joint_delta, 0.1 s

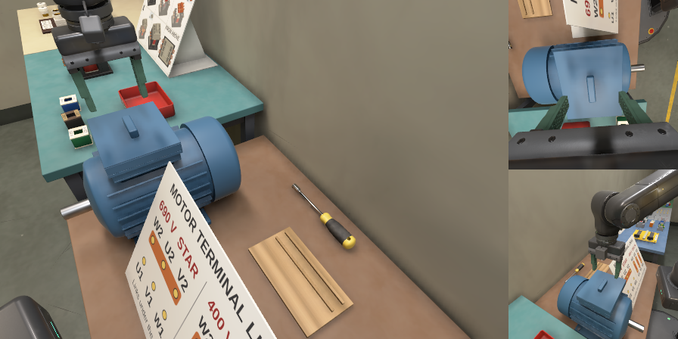R joints -39 23 89 0 67 -37, 444 224 345, 1 1 -100, -97 25 -1, 79. Torso joints 496. Base. Camera 270 -278 629, 52 49 -70, 69 -72 1

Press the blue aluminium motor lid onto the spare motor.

R498471485500547502500 B500500500
